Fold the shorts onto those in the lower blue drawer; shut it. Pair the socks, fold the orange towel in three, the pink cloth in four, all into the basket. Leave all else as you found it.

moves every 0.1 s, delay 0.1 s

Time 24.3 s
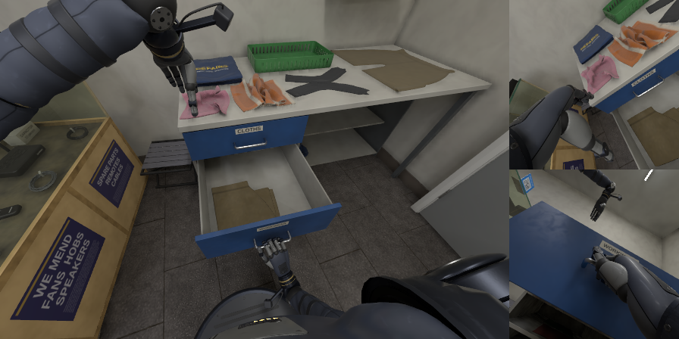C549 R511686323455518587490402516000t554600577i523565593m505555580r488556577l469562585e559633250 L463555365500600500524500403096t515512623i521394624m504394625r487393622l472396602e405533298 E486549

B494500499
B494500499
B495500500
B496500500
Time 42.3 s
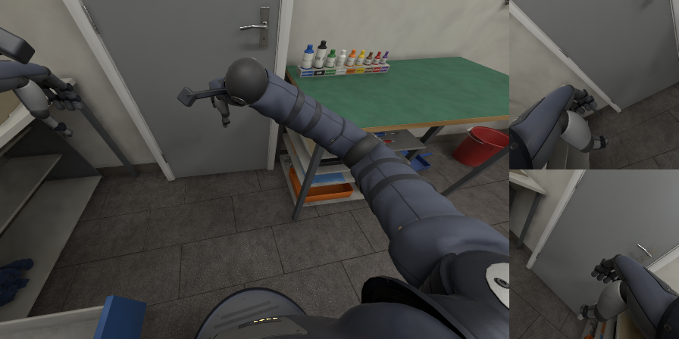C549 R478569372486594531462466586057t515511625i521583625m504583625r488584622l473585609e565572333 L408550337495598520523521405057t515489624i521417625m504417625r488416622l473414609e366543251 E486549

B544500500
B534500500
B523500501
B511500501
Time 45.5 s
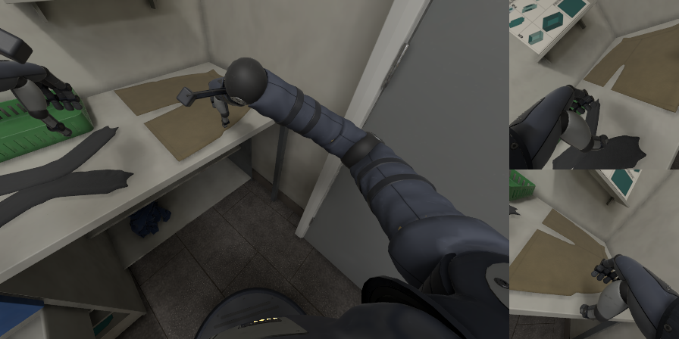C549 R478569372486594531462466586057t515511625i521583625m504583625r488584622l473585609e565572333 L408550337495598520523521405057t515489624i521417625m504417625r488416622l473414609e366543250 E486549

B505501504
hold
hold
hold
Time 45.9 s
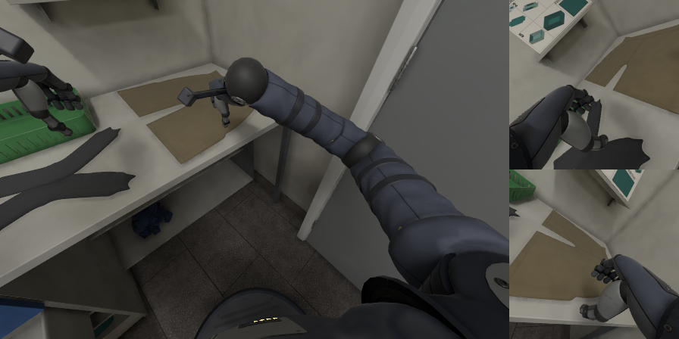C548 R478569372486594531462466586057t515511625i521583625m504583625r488584622l473585609e565572334 L408550337495598520523521405057t515489624i521417625m504417625r488416622l473414609e366543251 E486549

hold
R500500500
hold
hold
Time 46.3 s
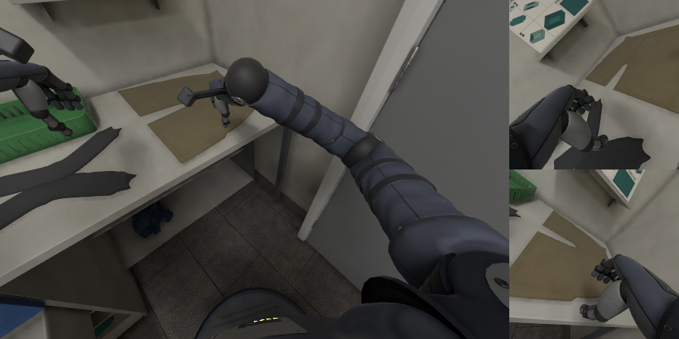C549 R478569372486594531462466586057t515511625i521583625m504583625r488584622l473585609e565572334 L408550337495598520523521405057t515489624i521417625m504417625r488416622l473414609e366543251 E486549

hold
hold
B500500500
R500496500e500496500 L500496500e500496500
R500489500e500489500 L500489500e500489500
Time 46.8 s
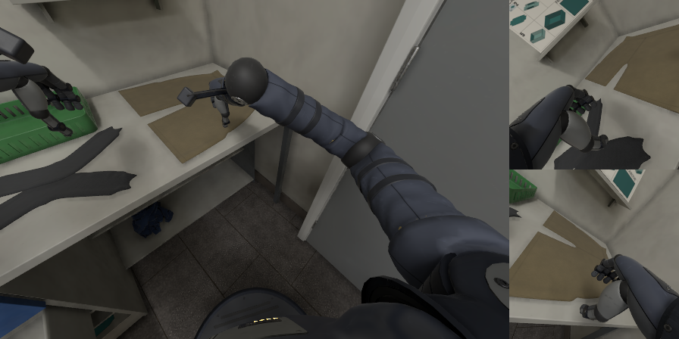C549 R478569372486594531462466586057t515511625i521583625m504583625r488584622l473585609e565572334 L408550337495598520523521405057t515489624i521417625m504417625r488416622l473414609e366543251 E486549

R500482500e500482500 L501482500e500482500
R501476499e499478500 L501476499e500478501
R501472499e498475501 L500472499e501476502
R500476500e499477501 L500476500e500478501
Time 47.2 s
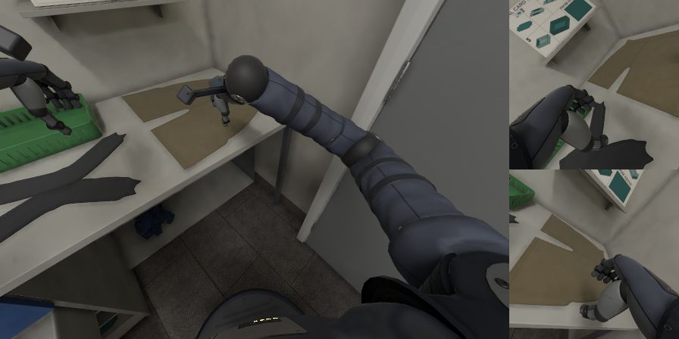C549 R478567372486594531462466586057t515511625i521583625m504583625r488584622l473585609e564571334 L408548337495598520523521405057t515489624i521417625m504417625r488416622l473414609e366542251 E486549

R500481500e500481500 L500481500e500481500
R500482500e500482500 L500482500e500482500
R500482500e500482500 L500482500e500482500
R500482500e500482500 L500482500e500482500
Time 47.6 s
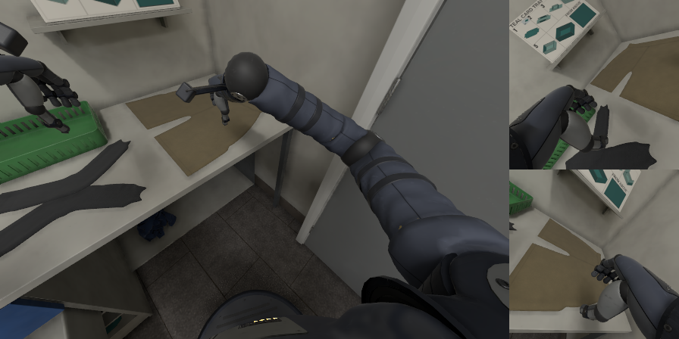C549 R478567372486594531462466586057t515511625i521583625m504583625r488584622l473585609e564572334 L408548337495598520523521405057t515489624i521417625m504417625r488416622l473414609e366543251 E486549

R500483500e500482500 L500483500e500482500
R500487500e501485499 L500487500e499484498
R500494500e502491499 L500493500e499490498
R500499500
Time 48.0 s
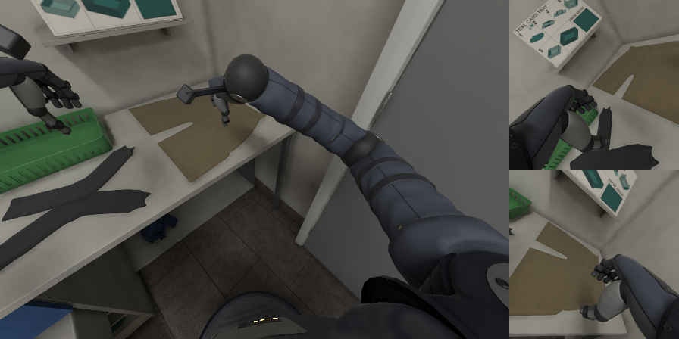C548 R478569372486594531462466586057t515511625i521583625m504583625r488584622l473585609e565572334 L408550337495598520523521405057t515489624i521417625m504417625r488416622l473414609e366543251 E486549

hold
hold
hold
R501503504t500503500i500497500m500497500r500497500l500495500 L502505505t500497500i500503500m500503500r500503500l500503500
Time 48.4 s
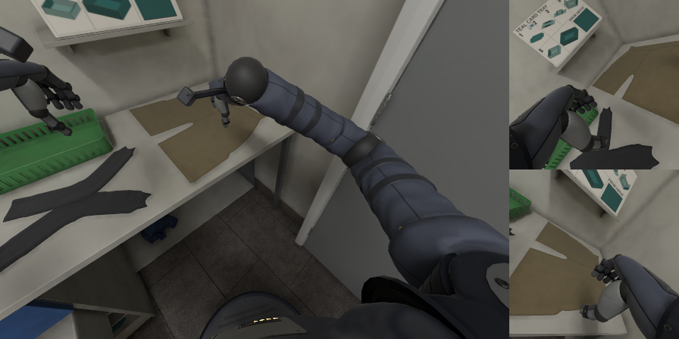C549 R478569372486594531462466586057t515511625i521583625m504583625r488584622l473585609e565572334 L408549337495598520523521405057t515489624i521417625m504417625r488416622l473414609e366542251 E486549

R501507509499500500500t500504500i500495500m500495500r500495500 L503513511500499500500t500495500i500505500m500505500r500505500l500504500
R501513515498500499500t500504500 L504520518500498500500t500499500i500501500m500501500l500504500
R501516519498500499500t500509499i500496500 L506525522499497500500t500490499i500505499m500502499
R501517521498500499500t500502500i501499500r500499500 L507528525499497500500t500498500i500502500m500502500r500501500
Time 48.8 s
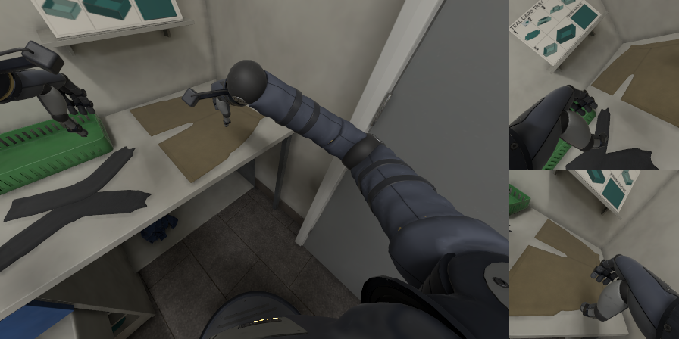C549 R478574378487595529462468587047t515516624i520578625m504578625r488579622l473581609e565574333 L410558344495598519526520406049t515484624i521421625m504420625r488421622l473419609e367545256 E486549

R502518523t500507499i500495499m500497499 L507530527500497500500t500492499i500505500m500504500l500501500
R502519523498500499500t500497500i500501500m500499500 L507531527500497500500t500503500i500499500m500501500
R501519523498500499500 L507531527500497500500
R501519522498500499500 L507530527500497500500i500498500e510508520
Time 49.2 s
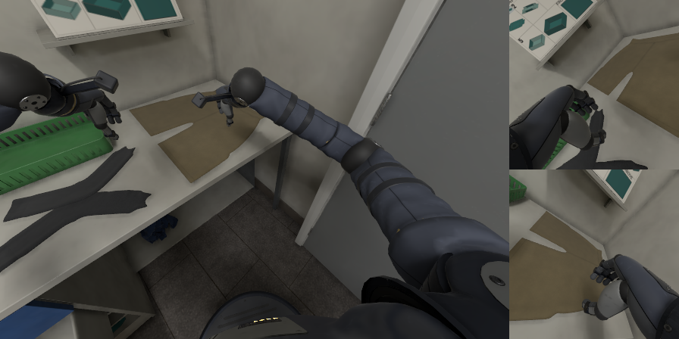C549 R479583388489596526461472588045t515517624i521577625m504577625r488579622l473581609e565576332 L413571357494598518530519407045t515482624i521423625m504422625r488421622l473420609e371550266 E486549

R501519522m500501500 L507530527500497500500
R501519523498500500500 L508530527500497500500
R501519523498500499500 L508531527500497500500
R501519523498500499500 L507531527500497500500
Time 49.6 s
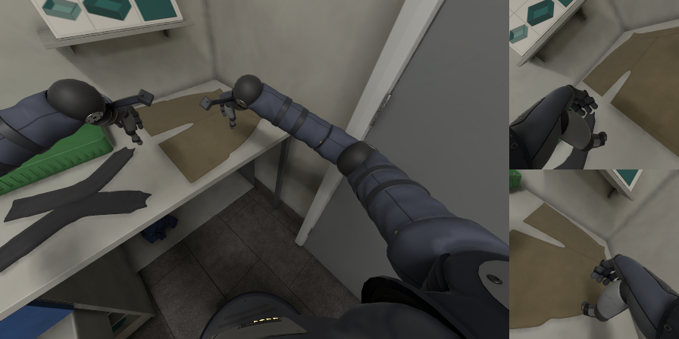C549 R480593399490597522460476589047t515516624i521578625m504578625r488579622l473581609e563578332 L417587370493598517535518408047t515484624i521422625m504422625r488421622l473420609e377555275 E486549

R501519522498500499500 L506530527500497499500
R502517520 L506528525500497499500
R502515519499500499500 L506526523500497500500e516509517
R501513515 L505520518e514504515
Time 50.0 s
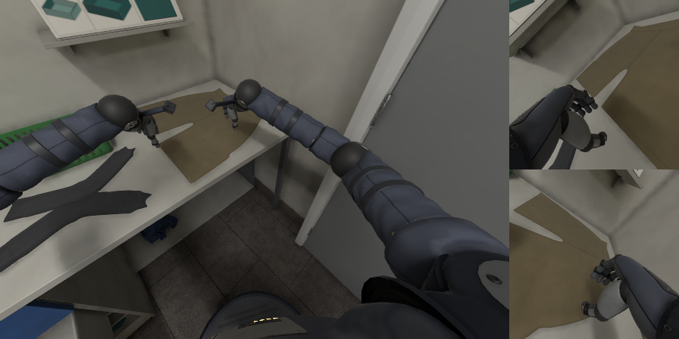C549 R480601408492598519460479589047t515516624i521578625m504578625r488579622l473581609e559578332 L420600381493599516539517410047t515484624i521422625m504422625r488421622l473420609e385561284 E486549

R500509511499500500500 L504514513500499500500e511505511
R501504505 L502507506500499500500
R500500501
hold
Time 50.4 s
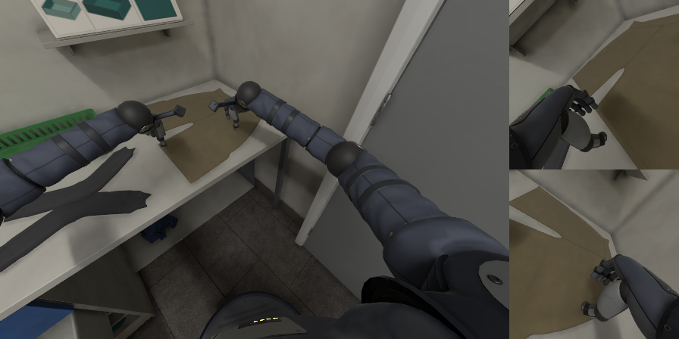C549 R480602410491598519460479589047t515516624i521578625m504578625r488579622l473581609e558578332 L420602384493599516540517410047t515484624i521422625m504422625r488421622l473420609e388562286 E486549

hold
hold
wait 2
R500500501
hold
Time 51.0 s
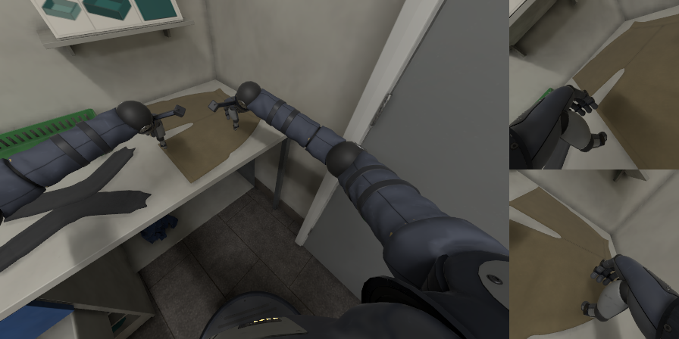C549 R480602411491598519460479589047t515516624i521578625m504578625r488579622l473581609e557578333 L420602384493599516540517410047t515484624i521422625m504422625r488421622l473420609e387562286 E486549

R500499500
hold
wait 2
Re493511496 L500500500
Re486521492
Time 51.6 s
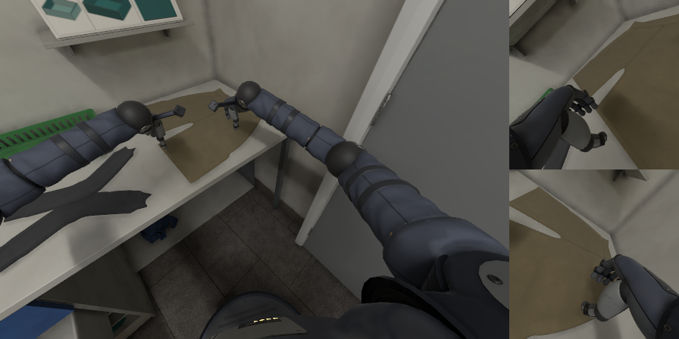C549 R481602411491598519460479589047t515516624i521578625m504578625r488579622l473581609e556580332 L420602383493599516540517410047t515484624i521422625m504422625r488421622l473420609e387562286 E486549

Re483522491
Re482520490
Re481518490
Re480516490
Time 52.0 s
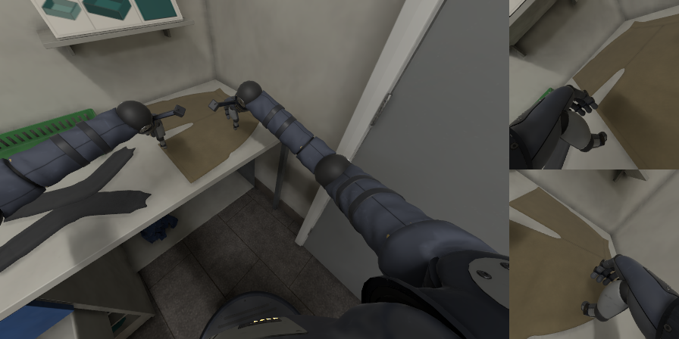C549 R480602410491598519460479589047t515516624i521578625m504578625r488579622l473581609e548589328 L420602383493599516540517410047t515484624i521422625m504422625r488421622l473420609e387562286 E486549

Re479514489
Re478512489
Re483509492
hold
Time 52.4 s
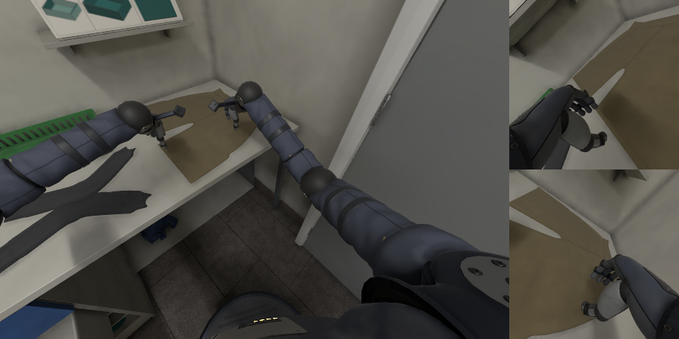C549 R480602410491598519460479589047t515516624i521578625m504578625r488579622l473581609e540595323 L420602384493599516540517410047t515484624i521422625m504422625r488421622l473420609e388562286 E486549

hold
hold
hold
hold
Le501508499
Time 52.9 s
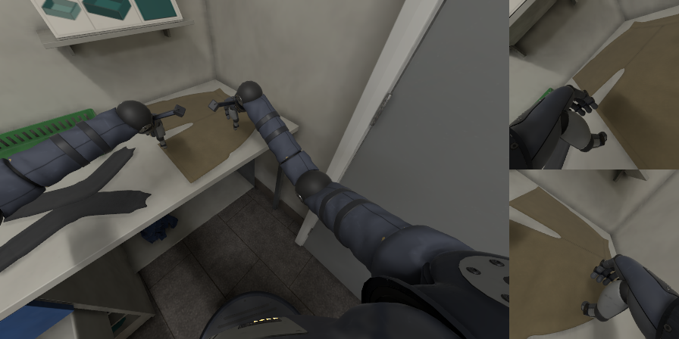C549 R480602410491598519460479589047t515516624i521578625m504578625r488579622l473581609e539594323 L420602384493599516540517410047t515484624i521422625m504422625r488421622l473420609e387562286 E486549

Le503516499
Le505521499
Le506522499
Le508524499
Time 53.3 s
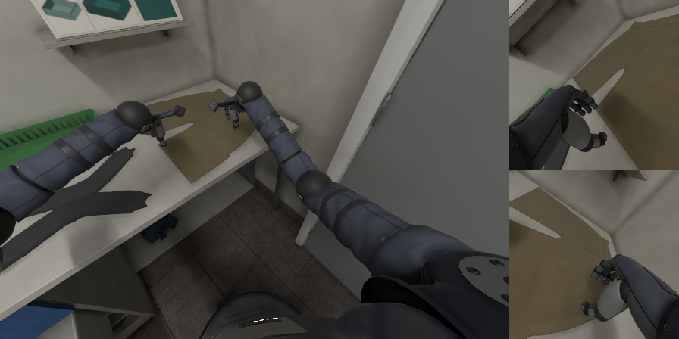C549 R480602410491598519460479589047t515516624i521578625m504578625r488579622l473581609e540594323 L420602384493599516540517410047t515484624i521422625m504422625r488421622l473420609e389571286 E486549

Le510524500
Le508518500
hold
hold
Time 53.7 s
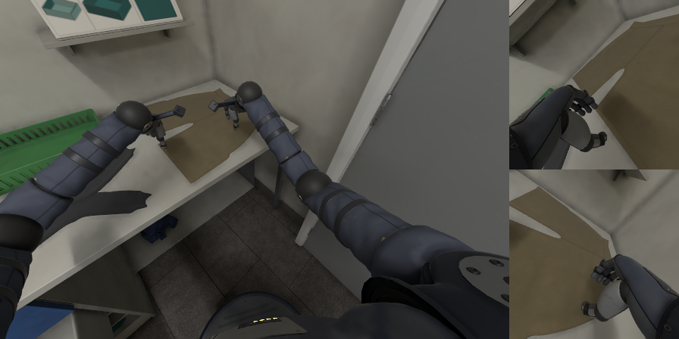C549 R480602410491598519460479589047t515516624i521578625m504578625r488579622l473581609e540594323 L420602383493599516540517410047t515484624i521422625m504422625r488421622l473420609e392578286 E486549

hold
B503500500
B512500500
B526500500
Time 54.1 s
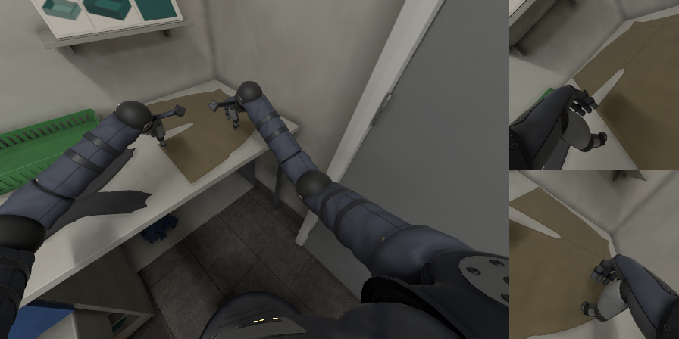C548 R480601411491598519460479589047t515516624i521578625m504578625r488579622l473581609e539595324 L420602384493598516540518410047t515484624i521422625m504422625r488421622l473420609e392578287 E486549

B538500499
B548500498
B555500498
B559500499
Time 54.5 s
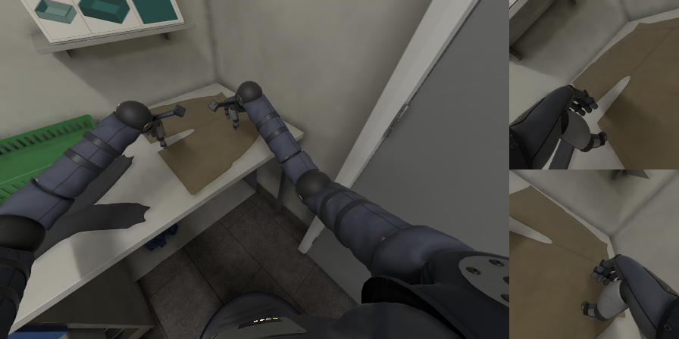C549 R480602410491598519460479589047t515516624i521578625m504578625r488579622l473581609e540594323 L420602384493598516540517410047t515484624i521422625m504422625r488421622l473420609e392578286 E486549

B560500499
B557500500
B552500500
B544500500
